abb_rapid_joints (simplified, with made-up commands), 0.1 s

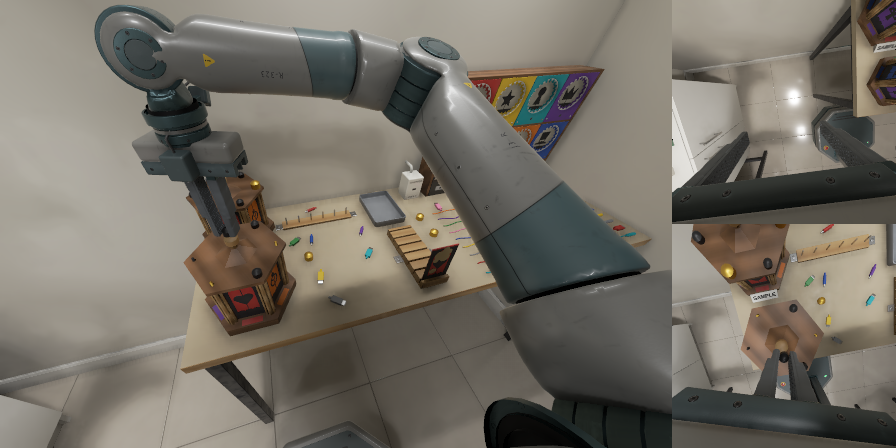R joints 108 6 -82 97 -71 97 -66, 489 83 235, -1 -1 -100, -34 -94 1, 17. L joints -7 118 19 101 119 -94 18, 458 537 295, 0 0 -100, 0 -100 0, 128. Torso joints 595. Base. Head -16 42. Camera 135 -20 527, 71 -21 -67, -27 -96 0
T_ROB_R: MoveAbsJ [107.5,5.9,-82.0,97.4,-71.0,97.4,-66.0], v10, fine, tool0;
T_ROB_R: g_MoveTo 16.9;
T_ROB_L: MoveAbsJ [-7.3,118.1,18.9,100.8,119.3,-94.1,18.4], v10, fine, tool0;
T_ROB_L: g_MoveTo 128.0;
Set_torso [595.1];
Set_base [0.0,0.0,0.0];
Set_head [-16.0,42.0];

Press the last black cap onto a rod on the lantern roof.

T_ROB_R: MoveAbsJ [106.5,-1.9,-83.3,89.1,-73.7,96.1,-67.1], v400, fine, tool0;
T_ROB_R: g_MoveTo 0.0;
T_ROB_L: MoveAbsJ [-7.3,118.2,18.9,100.7,119.4,-94.1,18.4], v10, fine, tool0;
